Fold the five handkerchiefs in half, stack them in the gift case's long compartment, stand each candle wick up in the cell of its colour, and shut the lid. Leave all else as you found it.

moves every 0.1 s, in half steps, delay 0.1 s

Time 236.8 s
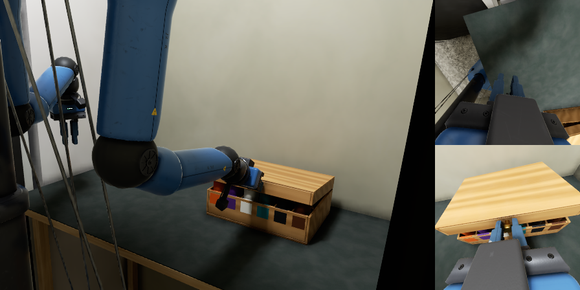C516 R530597494543553574586500450021e466544385 L385584535500600500580500560018e383546457

R505466507
R508462509504500498500
R508456512504500498500
R510450516505500497500
R514450518
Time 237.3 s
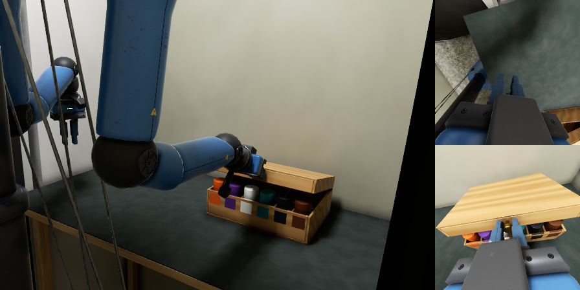C516 R532587497543550575587500450021e466544385 L385584534500600500580500560018e383546457

R514452521505500497500
R515452522
R516452525504502498500
R517454526505502497500
R518456529505500497500
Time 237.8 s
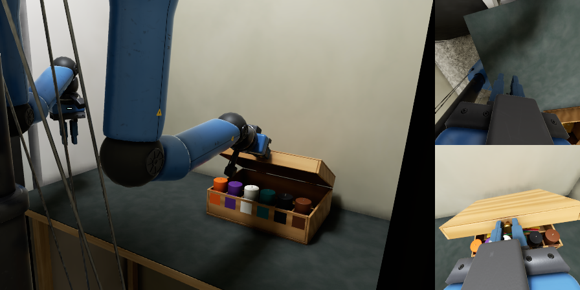C516 R535574502544547576586500450021e468545389 L385584534500600500580500560018e383546457

R518460529504500498500
R519462531504500498500
R521462532504500498500
R523464536504500498500
R523466536505500497500
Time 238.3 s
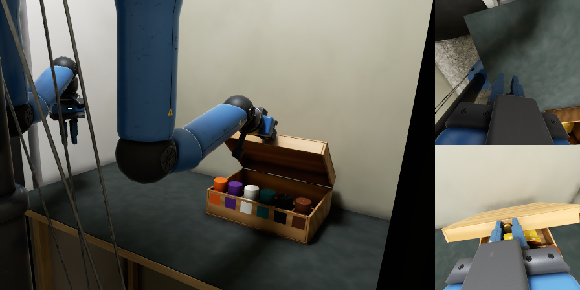C516 R540563510545543578586500450021e473546396 L385584534500600500580500560018e383546457

R523470536
R523472539502500497500
R525474540502500497500
R525476540504500498500
R526478541504500498500
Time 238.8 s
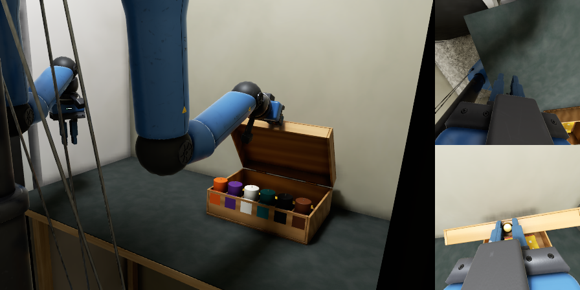C516 R546554521546539580586500450021e479546407 L385584534501600500580499560018e383546457

R525480543504500498500
R526482544504500498500
R526484544504500498500
R525488543504500498500
R525490540504500498500
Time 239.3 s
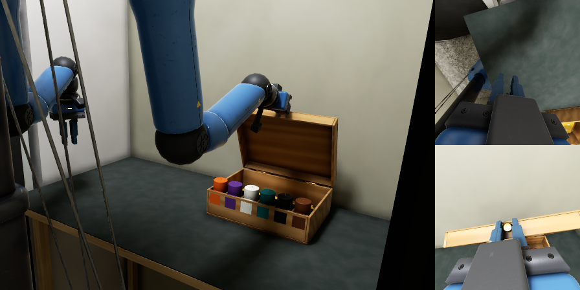C516 R553548532547535581586500450021e485544418 L385584534500600500580500560018e383546457

R525492540
R525494540502500497500
R523496539
R521498537503500500500
R521500535503500500500
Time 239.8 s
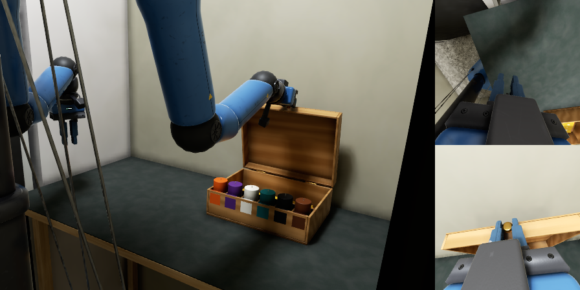C516 R559545543548531582586500450021e491541427 L385584534500600500580500560018e383546457

R518502532
R518504529501500498500
R514504527502500497500
R513504523
R511504519500500500500
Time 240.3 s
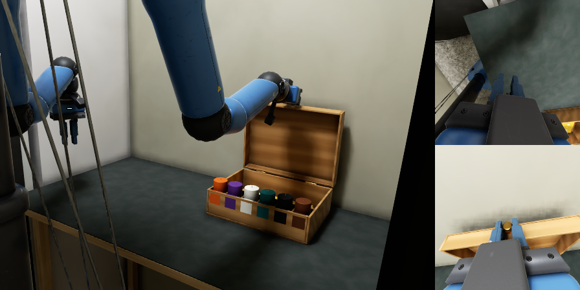C516 R564544552548528583586500450021e496537435 L385584534500600500580500560018e383546457

R509504515
R506504512
R504504508502500501500
R503504505
R502504501500500500500
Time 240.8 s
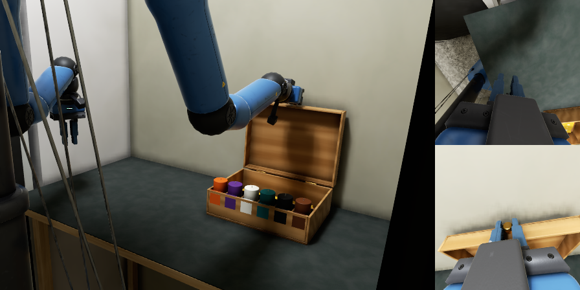C516 R567545556548527583586500450021e498535439 L385584534500600500580500560018e383546457

R500504500
hold
hold
R500500500500500500500
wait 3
R500500500500500500519
hold
hold
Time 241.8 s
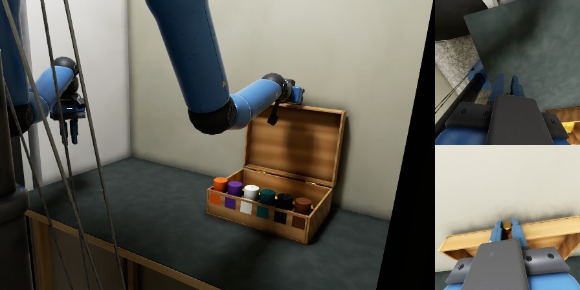C516 R567545556548527583586500450021e498535439 L385584534500600500580500560018e383546457

hold
hold
hold
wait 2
R488492480
R477488459500500500505
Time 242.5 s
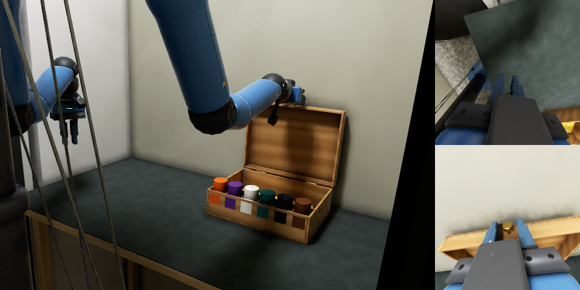C516 R567545556548527583586500450040e498535439 L385584534500600500580500560018e383546457

R467492445499504507500
R462496442498508516506
R461508446494510523500
R463518453490512528500
R464526461488512531500
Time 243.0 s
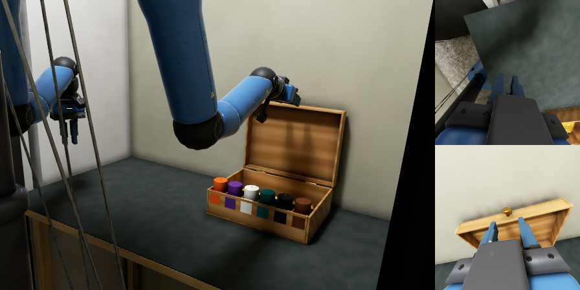C516 R558544543549534580583508445046e491541428 L385584534500600500580500560018e383546457

R465530467490512533503
R464532471491512531500
R463534473489512530500
R463534473488512531500
R466532475490512533503
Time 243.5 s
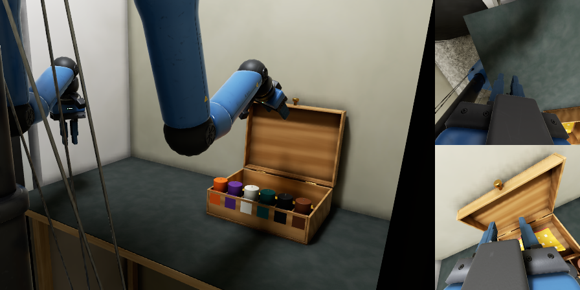C516 R548552533545556570571525435049e487542424 L385584534500600500580500560018e383546457

R469532478489514530500
R472530480489516527500
R475528480489520524500
R476526479488524521500
R475524480489526520500
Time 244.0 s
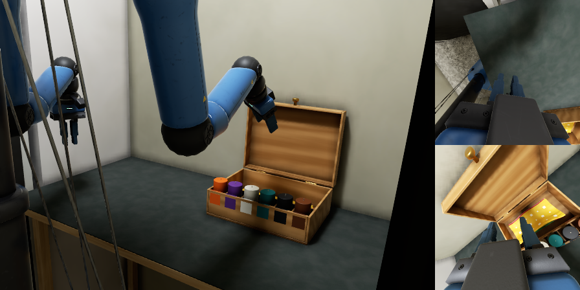C516 R540561527536574557552535422052e486542424 L385584534500600500580500560018e383546457

R476524481489526520503
R476524481488526521500
R479524481488526521500
R478524483488524521500
R477524484488524521500
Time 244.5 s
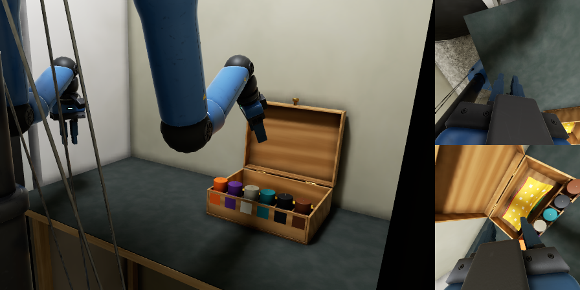C516 R533568522533586540523533409055e486542427 L385584534500600500580500560018e383546457

R478526485488526521500
R478528485489526520500
R478528485489524520500
R478530485488524521503
R480532487488526521500
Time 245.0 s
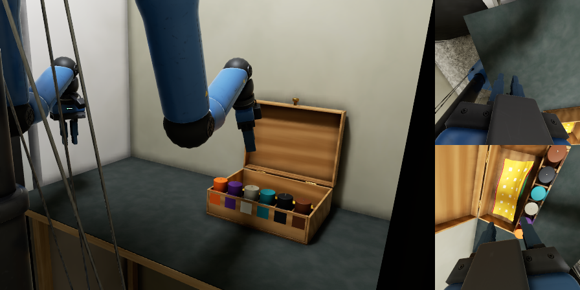C516 R527575517523595523495525403055e487540431 L385584534500600500580500560018e383546457

R480534487488526521504
R480536487488526521500
R480540487489526520500
R480550487489526517500
R482556488487526513500
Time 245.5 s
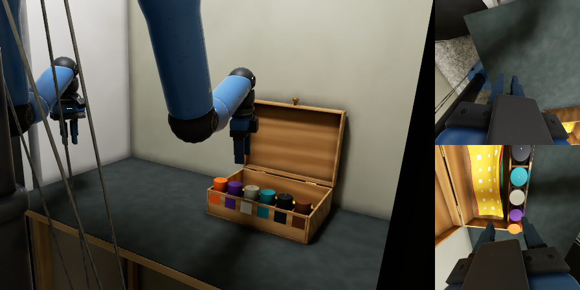C516 R521586514507599508467510406059e489539435 L385584534500600500580500560018e383546457

R485552490490522510500
R489542494493516505500
R495524496498510503500
hold
hold
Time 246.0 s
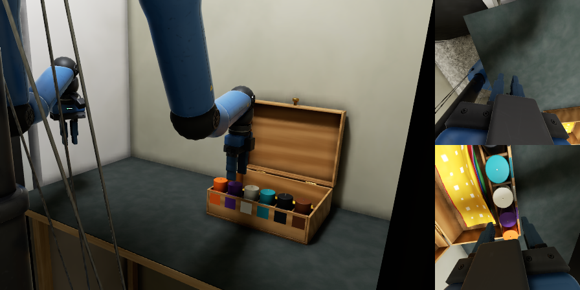C516 R518598512500600500450500414059e489538437 L385584534500600500580500560018e383546457

R500498500
R500500500
R499506502
R499516502500500497497
R500524503
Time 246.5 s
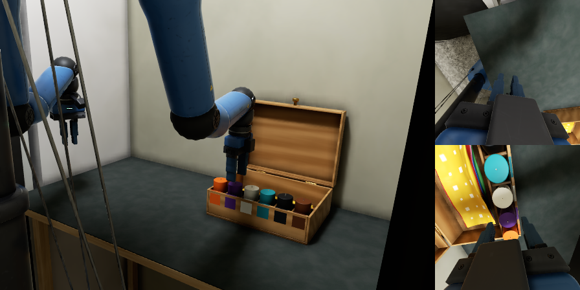C516 R518599512500600500450500414059e489538437 L385584534500600500580500560018e383546457

R500530500
R500532500
R500534500
R500526500
R500518500
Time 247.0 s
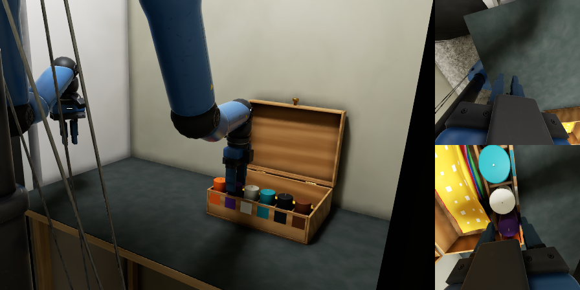C516 R518608512501600500449500414056e489537438 L385584534500600500580500560018e383546457

R500510500
hold
hold
hold
R500498500500498500481
hold
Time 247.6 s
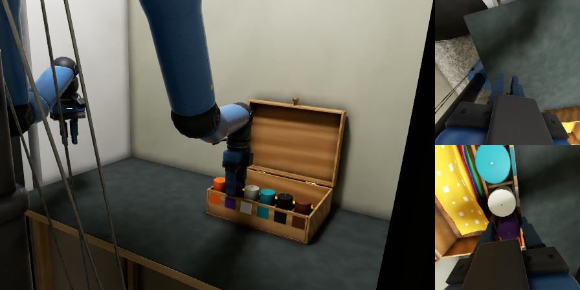C516 R518609512501600500450500414056e490537438 L385584534500600500580500560018e383546457

R500500500500500500500
hold
hold
hold
R500500500500500500492
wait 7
R502498501
hold
hold
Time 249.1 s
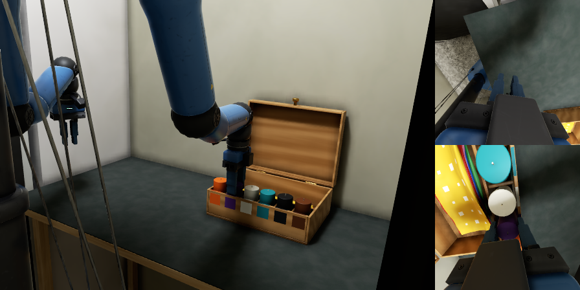C516 R518609512501600500450500413043e490537438 L385584534500600500580500560018e383546457

R502500501
hold
R502502501
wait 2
R500500500
hold
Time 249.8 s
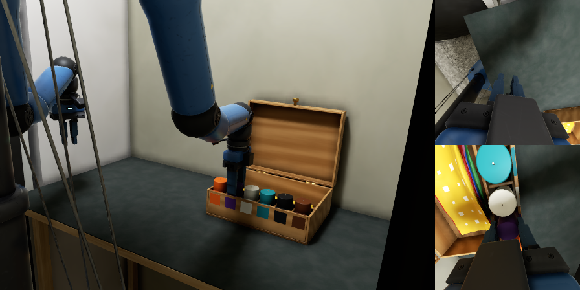C516 R518609512501600500450500413043e490537439 L385584534500600500580500560018e383546457

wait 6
R500500500500500500513
hold
hold
hold
hold
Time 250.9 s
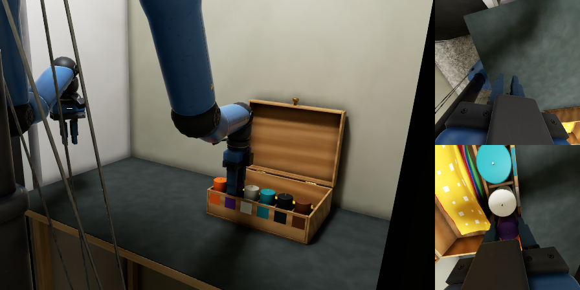C516 R518609512501600500450500413047e490537439 L385584534500600500580500560018e383546457

hold
hold
hold
R500478500
R504456498500500500504
R519444489
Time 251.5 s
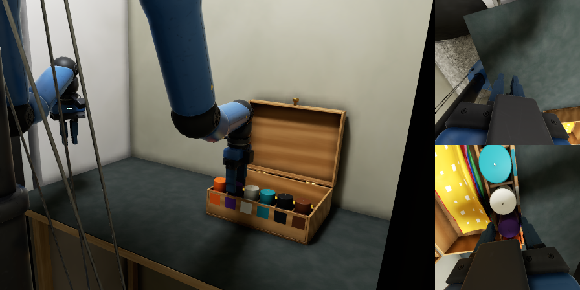C516 R518606512501600500450500413056e490537438 L385584534500600500580500560018e383546457

R539440477
R557460466
R572486457
R581498452
R585498450502502501500
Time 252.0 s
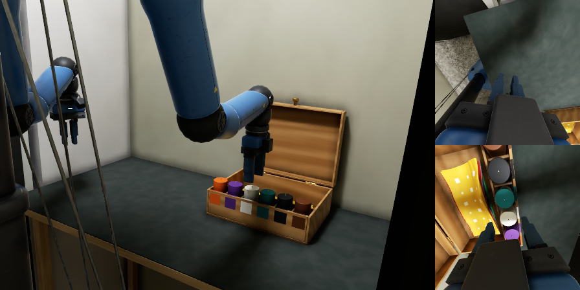C516 R532596504500600500450500413060e493538434 L385584534501600500580500560018e383546457

R583500451
R580502451
R580502451
R578504452
R565506463
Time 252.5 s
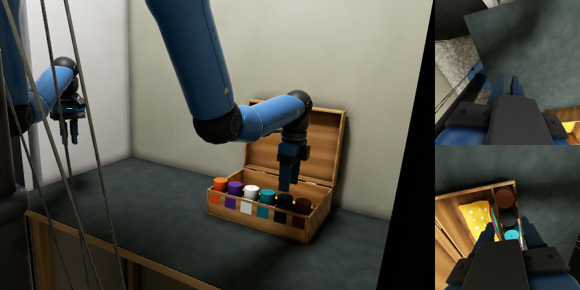C516 R555597490500600501449501414060e501538431 L385584534501600500580500560018e383546457

R545506475
R523502487
hold
R498498499
hold
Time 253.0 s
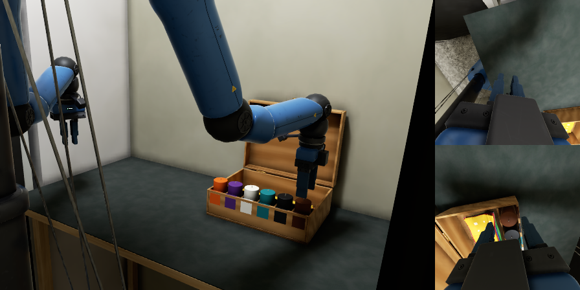C516 R564598485500600501449501414060e506536430 L385584534500600500580500560018e383546457

hold
hold
R499490504501492498500
R498476509504486495495
R494464513508480493500
R494456518512474492494
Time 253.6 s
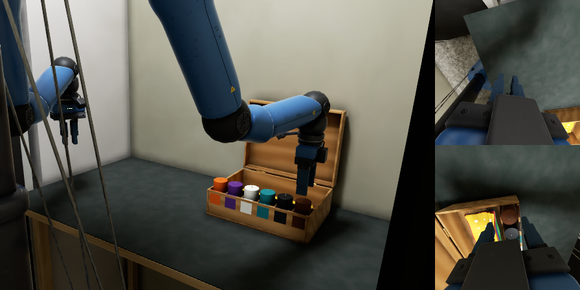C516 R563595486502600502454502411060e505537430 L385584534500600500580500560018e383546457

R494456521512472489500
R493460522510474485500
R494464523509474482500
R496466525511476480500
R495464526512476482500
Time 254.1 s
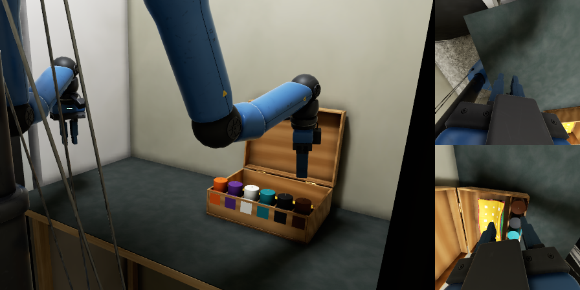C516 R561584492512598514479516404054e500539427 L385584534500600500580500560018e383546457

R490466528511476480496
R492468529511476480500
R492470529511476480495
R492470529512476482500
R492470532512476482500
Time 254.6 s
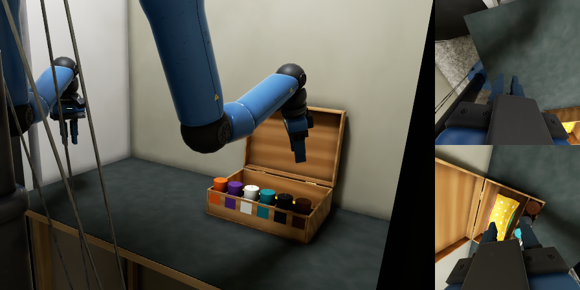C516 R559575500526593528506528404049e495541424 L385584534500600500580500560018e383546457

R492470532512478479500
R492470532512478479500
R492470532511476480497
R493472535512476482500
R495474535512476482500
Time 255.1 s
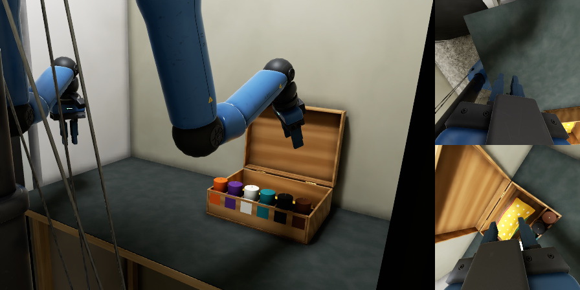C516 R557566509534583544533534412046e491542422 L385584534500600500580500560018e383546457

R495472535511476480500
R495470535512476479500
R497472536512478479500
R500472536511482476497
R503472538511486473500
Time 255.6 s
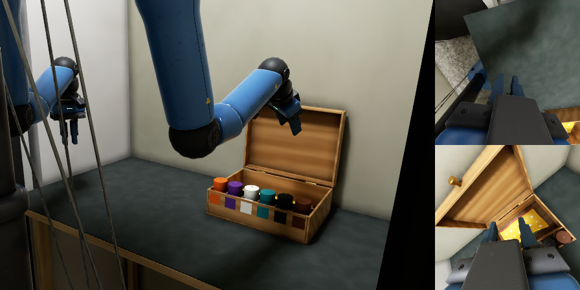C516 R556559519537570561558534426046e490543421 L385584534500600500580500560018e383546457

R505472539510488472500
R508472542508488471496
R508472545511490470500
R510474546511490470500
R508474547511488470500
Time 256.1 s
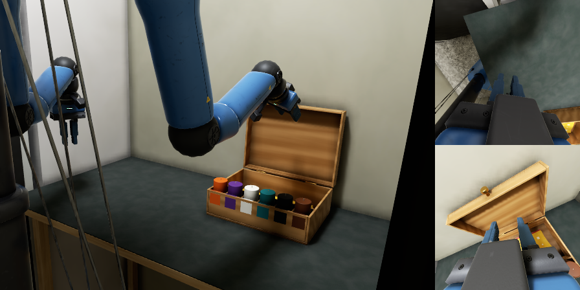C516 R558551530546552572574522436042e490542423 L385584534500600500580500560018e383546457

R511474547511488470500
R513474548510488472500
R513474548510490472497
R512480540509492476500
R508486529505494484497
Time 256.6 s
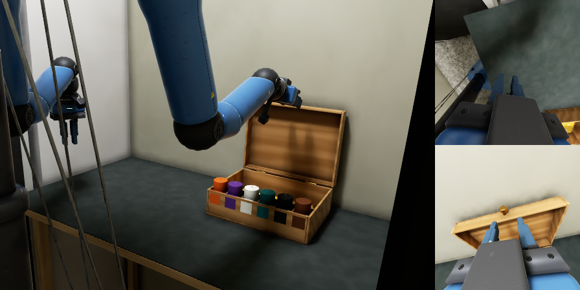C516 R561544544550532581584505446042e492540429 L385584534500600500580500560018e383546457

R503492515502496491497
hold
hold
hold
hold
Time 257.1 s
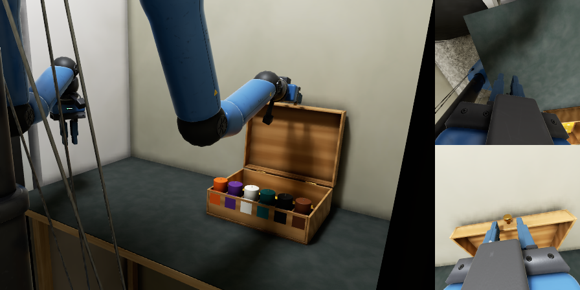C516 R562542548549526583586499449039e493539431 L385584534500600500580500560018e383546457

hold
hold
R502500504
R505502507
R505502509
R505502509
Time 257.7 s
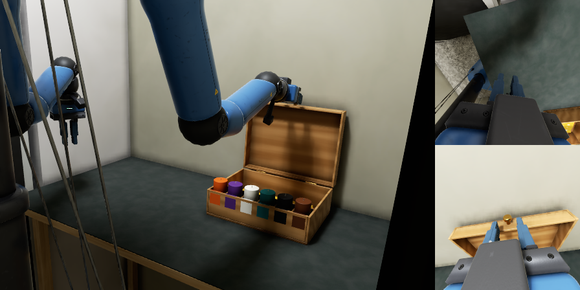C516 R563543549549526583586499449039e493539432 L385584534500600500580500560018e383546457

R505502509502500501500
R505502509
R505502509
R504502508
R504502508
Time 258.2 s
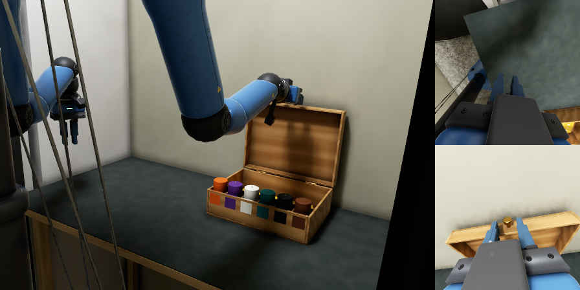C516 R564544552549526583586500449039e495538434 L385584534500600500580500560018e383546457

R505502509
R507502508
R507502508
R505502509
R505502509
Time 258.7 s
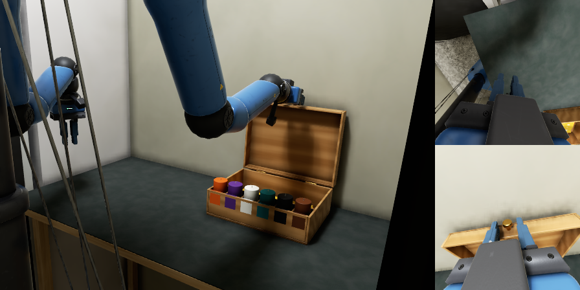C516 R566544554549526583586500449039e496536436 L385584534500600500580500560018e383546457

R504502508
R504502508
R504502508
hold
hold
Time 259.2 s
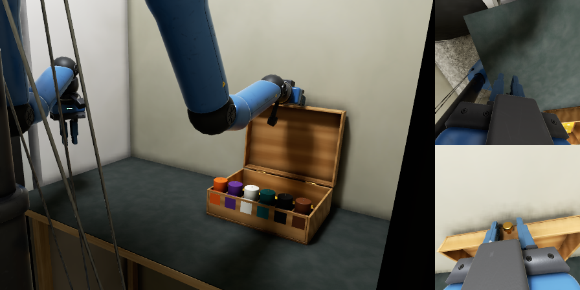C516 R567545557549526583586500449039e498535439 L385584534500600500580500560018e383546457

hold
hold
R500498500500500500474
hold
hold
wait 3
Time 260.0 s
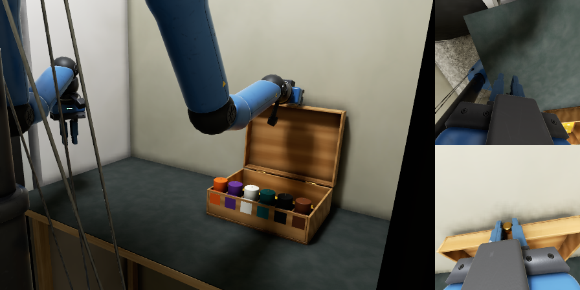C516 R567545557549526583586500449021e498535439 L385584534500600500580500560018e383546457

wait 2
R498498496
R495498491
R491498485499500502500
R489498481
R486498476499500502500
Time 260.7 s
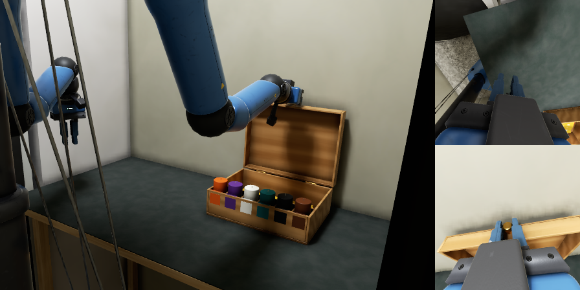C516 R566545555549526583586500449021e497536437 L385584534500600500580500560018e383546457

R484498472499500502500
R482500468496500502500
R480502464
R477502461496500502500
R477504459
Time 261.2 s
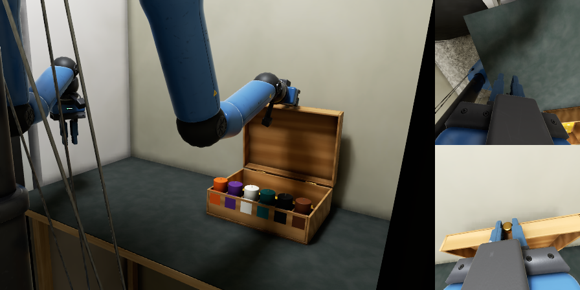C516 R561545546549529583586500449021e493540431 L385584534500600500580500560018e383546457

R477506459498500503500
R478508460496500502500
R477510459496500502500
R475514457496500502500
R475516457496500502500
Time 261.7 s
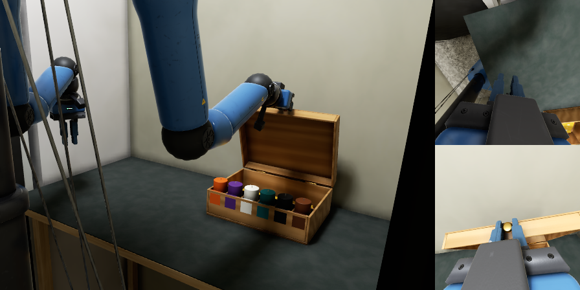C516 R554547535548533582586500449021e487543420 L385584534500600500580500560018e383546457

R475518457496500502500
R475520457496500502500
R477522459496500502500
R478524460496500502500
R478526460496500505500
